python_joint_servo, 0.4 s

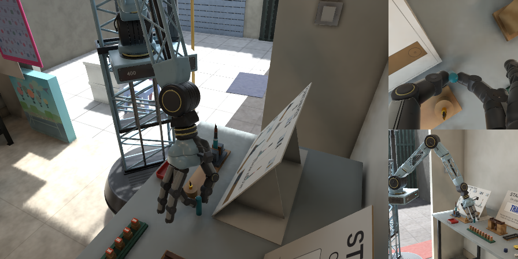R joints 6 40 7 114 134 -5 -55, 767 -4 59, 39 0 -92, 14 -99 6, 10, tips 0 -19 175, 30 98 175, 0 15 177, -30 98 175. Torso joints 509. Camera 1247 -182 638, -77 28 -57, 36 93 -2
arm.servo_j([0.104, 0.696, 0.121, 1.981, 2.337, -0.092, -0.963])
arm.gripper.move(0.010)
arm.move_thumb(0.000, -0.019, 0.175)
arm.move_index(0.030, 0.098, 0.175)
arm.move_middle(0.000, 0.015, 0.177)
arm.move_ring(-0.030, 0.098, 0.175)
torso.move(0.509)

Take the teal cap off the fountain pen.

arm.servo_j([0.082, 0.697, 0.094, 1.988, 2.333, -0.069, -0.952])
arm.move_thumb(0.000, -0.020, 0.175)
arm.move_index(0.030, 0.097, 0.176)
arm.move_middle(0.000, 0.016, 0.177)
arm.move_ring(-0.030, 0.097, 0.176)
